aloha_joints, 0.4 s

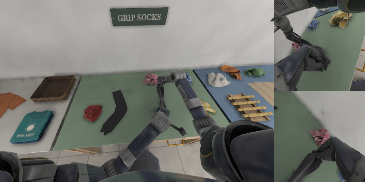R joints 46 42 -56 78 37 -66 -5, 594 -264 903, 0 0 -100, 97 24 0, 0, tips 14 43 125, 22 54 127, 2 49 125, -13 47 121, -28 48 109. L joints -89 24 29 92 -24 -77 18, 308 -203 904, 0 0 -100, -79 61 0, 0, tips 15 -41 125, 21 -52 126, 4 -51 126, -12 -47 122, -28 -49 110. Torso joints 638. Base. Camera 108 -11 1493, 61 -7 -79, -12 -99 0
[-1.546, 0.423, 0.510, 1.599, -0.421, -1.348, 0.310, 0.00, 0.015, -0.041, 0.125, 0.021, -0.052, 0.126, 0.004, -0.051, 0.126, -0.012, -0.047, 0.122, -0.028, -0.049, 0.110, 0.811, 0.738, -0.969, 1.362, 0.654, -1.147, -0.087, 0.00, 0.014, 0.043, 0.125, 0.022, 0.054, 0.127, 0.002, 0.049, 0.125, -0.013, 0.047, 0.121, -0.028, 0.048, 0.109, 0.638, 0.000, 0.000, 0.000]

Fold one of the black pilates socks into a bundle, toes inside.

[-1.531, 0.346, 0.525, 1.755, -0.365, -1.424, 0.252, 0.00, 0.019, -0.077, 0.107, 0.019, -0.031, 0.117, 0.005, -0.040, 0.120, -0.012, -0.047, 0.122, -0.028, -0.049, 0.110, 0.742, 0.765, -0.995, 1.406, 0.612, -1.181, 0.042, 0.00, 0.020, 0.079, 0.108, 0.018, 0.029, 0.115, 0.004, 0.039, 0.120, -0.013, 0.047, 0.122, -0.028, 0.049, 0.109, 0.638, 0.000, 0.000, 0.000]
